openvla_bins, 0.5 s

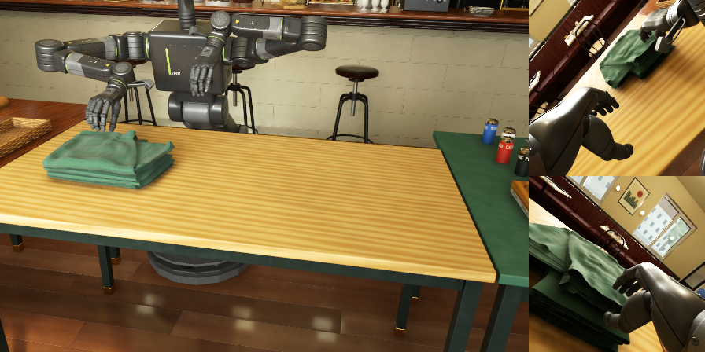R -491 -148 1439, -11 99 -4, -14 -6 -99, 44, tips 15 17 124, 21 76 126, 4 76 125, -12 77 122, -28 79 109. L -204 -289 1532, -2 91 42, 43 -37 82, 69, tips 15 -5 124, 21 -89 126, 4 -89 125, -12 -89 121, -28 -92 108. Base. Camera 1339, 2 -91 -42

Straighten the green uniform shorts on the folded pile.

126 132 121 127 128 128 117 128 128 128 128 128 128 128 128 128 128 128 128 128 128 128 128 128 128 128 128 128 184 128 128 128 128 128 128 128 128 128 128 128 128 128 128 128 128 128 128
